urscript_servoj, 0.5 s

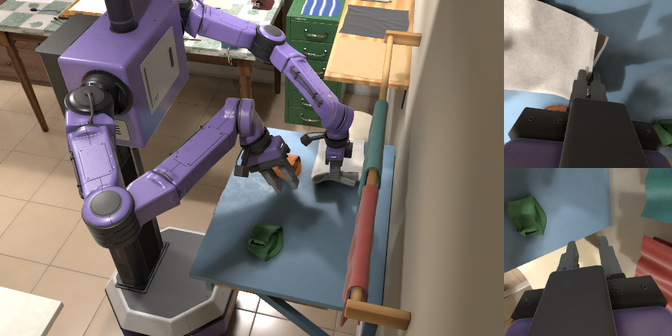R joints 78 60 103 128 -89 -101 8, 497 -188 1049, 50 0 -87, 87 0 50, 34. L joints 67 18 95 64 -84 -91 74, 591 94 835, 6 0 -100, 0 -100 0, 9. Torso joints 811. Base. Camera 648 -963 1865, -21 69 -70, 97 26 -3
servoj([1.3591, 1.0528, 1.8009, 2.2385, -1.5597, -1.7601, 0.1481]) # right
rq_move(162) # right
servoj([1.1754, 0.3188, 1.6571, 1.1084, -1.4650, -1.5882, 1.2887]) # left
rq_move(231) # left
set_torso([0.811])
set_base([0.000, 0.000, 0.0000])

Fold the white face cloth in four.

servoj([1.3605, 1.0520, 1.8012, 2.2382, -1.5575, -1.7622, 0.1491]) # right
servoj([1.2147, 0.4348, 1.6954, 1.2291, -1.3875, -1.6553, 1.2991]) # left
rq_move(241) # left
set_base([0.000, 0.000, 0.0002])
